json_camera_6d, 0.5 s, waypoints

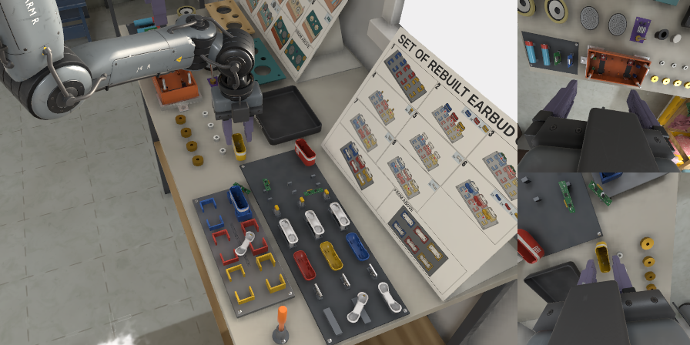R -44 -80 1047, -1 66 75, -97 16 -15, 32. L -241 -383 1141, 0 66 75, 36 70 -61, 94. Base. Camera 1552, 0 -66 -75
{"right": {"position": [-0.044, -0.080, 1.047], "rotation": [0.223, 0.735, -0.640, -0.975, 0.165, -0.151], "gripper": 0.032}, "left": {"position": [-0.241, -0.383, 1.141], "rotation": [0.931, -0.275, 0.238, 0.364, 0.701, -0.613], "gripper": 0.094}, "base": [0.000, 0.000, 0.000]}

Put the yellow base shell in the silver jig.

{"right": {"position": [-0.044, -0.066, 1.062], "rotation": [0.224, 0.733, -0.643, -0.975, 0.171, -0.145], "gripper": 0.032}, "left": {"position": [-0.241, -0.382, 1.141], "rotation": [0.931, -0.275, 0.238, 0.364, 0.700, -0.614], "gripper": 0.094}, "base": [0.000, 0.000, 0.000]}
